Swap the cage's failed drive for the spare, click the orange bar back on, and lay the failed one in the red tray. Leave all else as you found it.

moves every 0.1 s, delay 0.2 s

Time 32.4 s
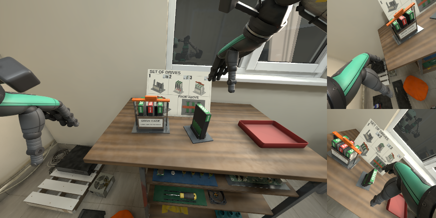C530 R544524338500600500490500599096t515488623i521606624m504606625r487607622l472604602e604523271 L435552300500600499510500400096t515512623i521394624m504394625r488393622l472396602e374543234 E494512

hold
E511506
E536521
E568540
E592554
E596557
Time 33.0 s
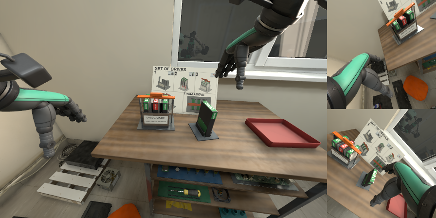C532 R551523335500600500497500600096t515488623i521606624m504606625r487607622l472604602e607522264 L440551304500600500503500400096t515512623i521394624m504394625r488393622l472396602e375542243 E498514

E577546
hold
hold
hold
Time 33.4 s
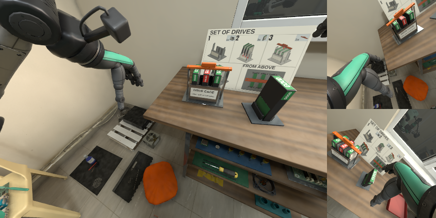C544 R586518312500600500531500595096t515488623i521606624m504606625r487607622l472604602e614517226 L471546321500600500469500405096t515512623i521394624m504394625r488393622l472396602e388537286 E520526

hold
hold
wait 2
R500497499 L500497499
R499490498e498495501 L499490499e502497500
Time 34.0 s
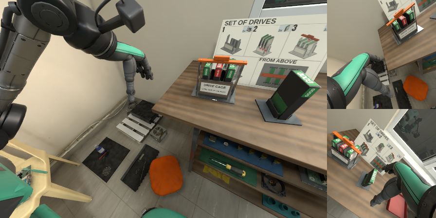C545 R589518308500600500535500594096t515488623i521606624m504606625r487607622l472604602e614517222 L475546322500600500465500406096t515512623i521394624m504394625r488393622l472396602e391537291 E522528

R499480497501500500500e497488500 L499481498501500500500e504491498
R499472497e495478498 L499474498e504483496
R499470497501500499500e494475498 L499471498e505481497
R499473499e494475499 L500472499500500500500e506481497
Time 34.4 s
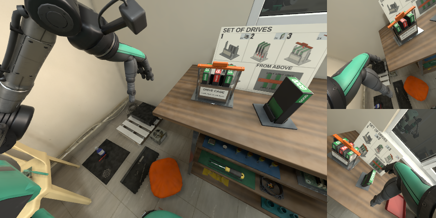C543 R590518310500600501535499594096t515488623i521606624m504606625r487607622l472604602e614520224 L476546324500600501464500407096t515512623i521394624m504394625r488393622l472396602e393541293 E522528

R500475501e494476498 L501474501e505481497
R501479502e495476497 L501478501e503481495
R501480501e495477497 L500480500e502482494
R500480500499500500500e495477497 L500480500e503483495
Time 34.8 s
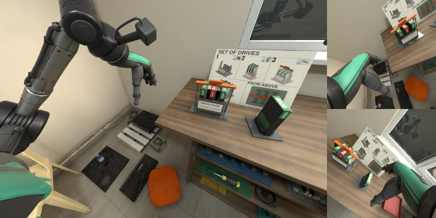C540 R593520315501600501536498593096t515488623i521606624m504606625r487607622l472604602e614524229 L479548330500600501464501407096t515512623i521394624m504394625r487393622l472396602e398547299 E522528

R500483501e495479498 L500483501e503485495
R501491502e497484496 L501490502499500500500e502489494
R501499503500500501500 Le502497496
hold
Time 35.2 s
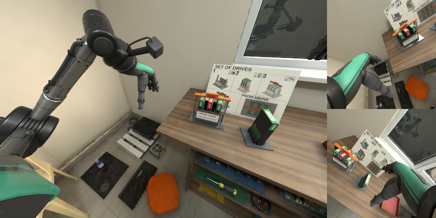C537 R595524320501600500536499593096t515488623i521606624m504606625r487607622l472604602e613526233 L481552336500600501463500407096t515512623i521394624m504394625r488393622l472396602e402551303 E522528

L500502500
hold
hold
B501499501
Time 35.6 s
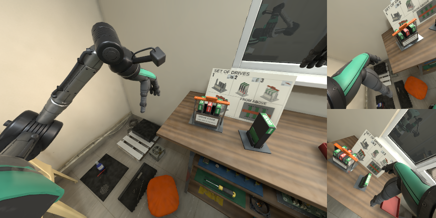C537 R596527322500600500536500593096t515488623i521606624m504606625r487607622l472604602e613527233 L482555337500600499463499407096t515512623i521394624m504394625r487393622l472396602e402553303 E522528

B505493507
B512484518
B520475530
B527467539
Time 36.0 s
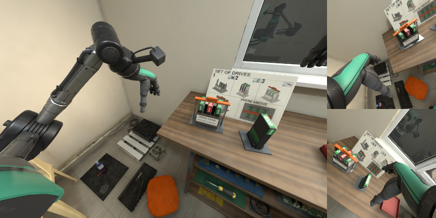C537 R596527322500600500536499593096t515488623i521606624m504606625r487607622l472604602e614527232 L482555337500600500463500407096t515512623i521394624m504394625r488393622l472396602e403553304 E522528

B532459546
B537455553
B540452557
B540452557
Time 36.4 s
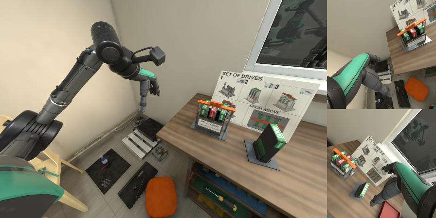C537 R596527322500600500536500593096t515488623i521606624m504606625r487607622l472604602e611526230 L482555337500600500463500407096t515512623i521394624m504394625r488393622l472396602e401553304 E522528

B538453555
B536457551
B531462544
B524469535
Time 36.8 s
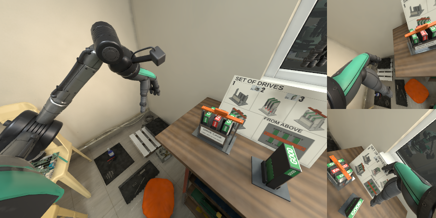C537 R596527322500600500536500593096t515488623i521606624m504606625r487607622l472604602e610526229 L482555337500600500463500407096t515512623i521394624m504394625r488393622l472396602e401553304 E522528

B516478525
R497497498500500499500 B509488514
hold
hold
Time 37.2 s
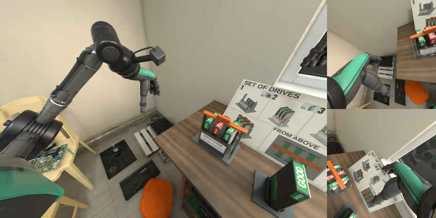C537 R596527322500600500536500593096t515488623i521606624m504606625r487607622l472604602e612526231 L482555337499600500463499407096t515512623i521394624m504394625r488393622l472396602e401553303 E522528

hold
hold
R502501500
hold
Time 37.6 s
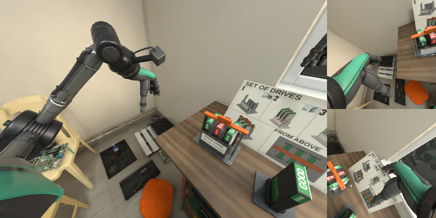C537 R596527322501600500536500593096t515488623i521606624m504606625r487607622l472604602e614526233 L482555337500600500463500407096t515512623i521394624m504394625r488393622l472396602e403553303 E522528

hold
hold
Lt500501499i500498499
Lt500508497i500491496m500495498r500498499
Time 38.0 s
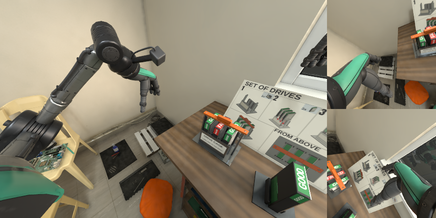C537 R596527322500600500536500593096t515488623i521606624m504606625r487607622l472604602e613526233 L482555337500600500463500407096t515512623i521394624m504394625r488393622l472396602e403553303 E522528

Lt499515492i500484491m500490494r500492495l499495497
Lt501520487i500478485m500481487r500485490l499489492
Lt502518486m500481486r500483488l498482484
Lt500510490i500489489l499486487
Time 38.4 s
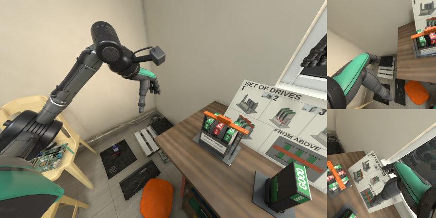C537 R596527322500600500536500593096t515488623i521606624m504606625r487607622l472604602e613526233 L482555337500600500463500407096t515522619i521385620m504387622r487389619l471393601e402553303 E522528

Lt499504495m500493494r500492494
Lr500494495l499496495
Ll499497496
Rt500499499i500502499
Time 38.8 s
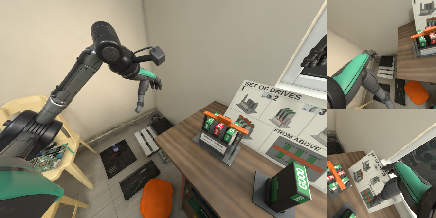C537 R596527322500600500536500593096t515488623i521606624m504606625r487607622l472604602e613526233 L482555337500600500463500407096t515536607i521370607m504370609r487373608l470377587e403553303 E522528

Rt500492497i500509496m500505498r500502499 Lr500499499
Rt498485492i500516491m500513492r500510495l499505497
Rt499480487i500522485m500519487r500514491l499511492
Rt500483487i500515488m500518486r500520485l498518484
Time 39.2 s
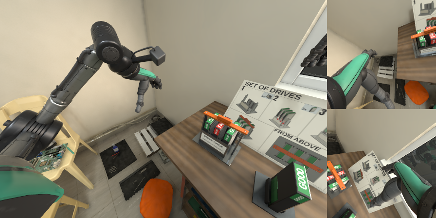C537 R596527322500600500536500593096t515484622i521608623m504609624r487608621l472604602e613526233 L482555337500600500463500407096t515536606i521370607m504370608r487369605l470376585e403553303 E522528

Rt500490491i500511489m500513490l499514487
Rt501496495r500510491
Rl499505495
Rt501501500i500499501m500499501r500501500l500501499 Li500502501m500501500l500501501
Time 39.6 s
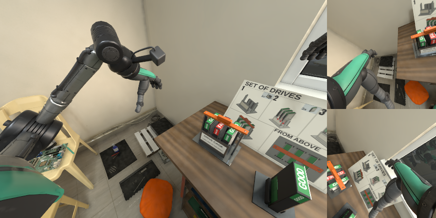C537 R596527322500600500536500593096t514465608i521628609m504629609r487628607l470622588e613526233 L482555337500600500463500407096t515536606i521370607m504370608r487369604l470376585e402553303 E522528

R502503505499502499500t500504505i500494505m500494505r500496504l501498503 L507501500500501500500t500495506i500507506m500506506r500506505l502506507
R504508514497505497500 L517502501500503500500t500489509i500512510m500512510r500512510l502511511e514500509
R507515526495509495500i500498501m500498501r500495504 L531503503500505500500t500489509i500512510m500512510r500512510l501512510e520496514
R510520536493513494500t500506503i500496502m500498501 L542504504500507500500t500490506i500513509m500513509r500512509l501512509e530497518
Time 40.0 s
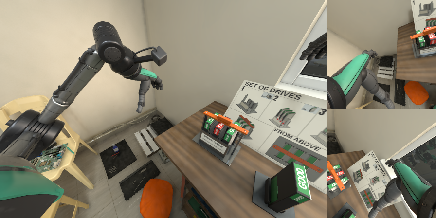C537 R597528323501600499538500592096t515466610i521626610m504627611r487628607l470622587e613526234 L484555337500600500462500407096t515534609i521374610m504373611r487372607l471381590e403553304 E522528

R511522541492514494500t500501500i500499500 L549505505500508500500i500514509m500513508r500512508l500510507e538501519
R511523541491514494500t500503501i500497502 L552506504500509499500t500496502i500514507m500513506r500513506l500510507
R509519534493512494500t500507504i500495503m500496502 L553505504501509499500t500496502i500513504m500513503r500513504l500508505
R507514524495509495500t500511506i500493504m500496502 L553505504501509499500t500495503i500511502m500512501r500512502l501506504
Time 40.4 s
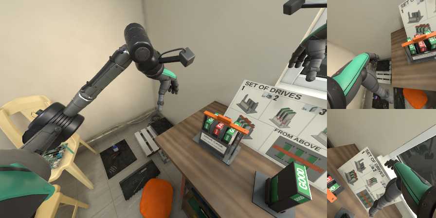C537 R601536337508599487554507584096t515471613i521623612m504624613r487625610l471621589e605524246 L501557339499600499453499412096t515522617i521390622m504389623r487388619l472395601e415553310 E522528

R505507514498505497500t500497499i500503499m500501500 L553505503500508499500t500492505i500509501m500511501r500511501l501505502
R502503506t500493496 L553505503500508499500t500492504i500511500m500513500r500512500l501508503
R501500501500501499500 L553505503501509499500t500489504i500512500m500512500r500511500l500511503
L553505503501509499500t500488502i500511500m500512500r500511500l499513501
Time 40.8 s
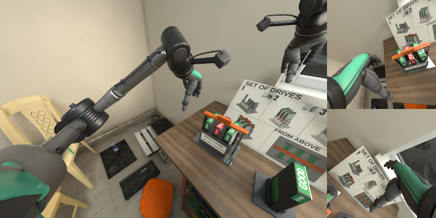C537 R604541346511597479564510576096t515475616i521620614m504622614r487625610l471621589e594522258 L523559341499600499442499418096t515515622i521404626m504404625r487403622l473405607e434553315 E522528

L553505504501509499500t500490501i500511500m500512500r500512500
R499499500 L553506504500509499500t500488500i500505500m500505500r500510500
L548510504500508499500t500489500i500505500m500505500r500505500l500500499
L539518503501506499500t500489500r500502500
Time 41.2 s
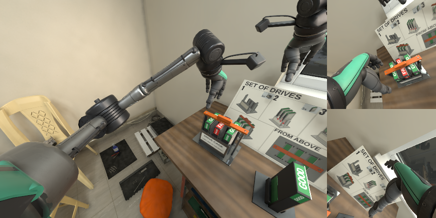C537 R604541346511597479564509576096t515470612i521624612m504624614r487625610l471621589e593522258 L546562342499600500432499427068t515502625i521419626m504420625r487418622l473420609e452552316 E522528

L525522502501504499500t500488500r500501500
L510522501t500495500i500504500m500502500e502507498
L501515501t501482498i500511498m500505499
L499507500t500497500i501500500m499500500
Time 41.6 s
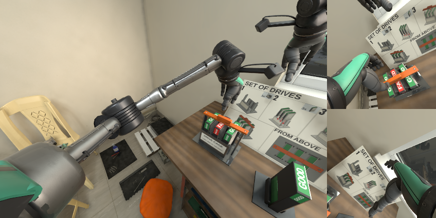C537 R604541346511597479564509576096t515470612i521624612m504624614r487625610l471621589e593522258 L560569344499600500426499432051t515488625i521422626m504422625r488422622l473420609e464552314 E522528

Li500497500m500499500
hold
hold
hold
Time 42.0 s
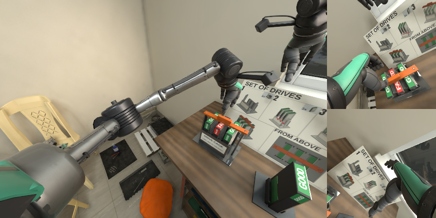C537 R604541346511597479564509576096t515470612i521624612m504624614r487625610l471621589e593522258 L560572344500600500426500432044t515482624i521424625m504423625r488422622l473420609e463553314 E522528

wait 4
L495504494501502500500t500495500i500505500m500505500r500505500l500506500
L492509489501503501500
L493513491501502501500t500495500i500505500m500505500r500506500l500506500
L498514496t500495500i500505500m500505500r500506500l500506500
